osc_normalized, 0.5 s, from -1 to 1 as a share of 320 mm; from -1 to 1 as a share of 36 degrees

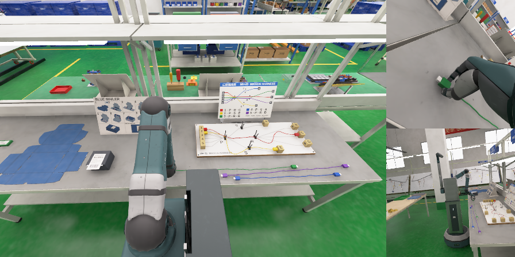R 66 -381 836, -2 0 -100, 0 -100 0, 10, tips 15 28 124, 16 63 126, 6 44 74. Base. Head -92 46. Camera -62 92 1709, -2 -70 -72, -100 3 0

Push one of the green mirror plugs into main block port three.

[0.000, 0.000, 0.000, 0.000, 0.000, 0.000, 1.00, 0.013, 0.119, -0.054, 0.022, -0.114, -0.056, 0.001, 0.003, -0.017, 0.000, 0.000, 0.000, 0.000, 0.000]
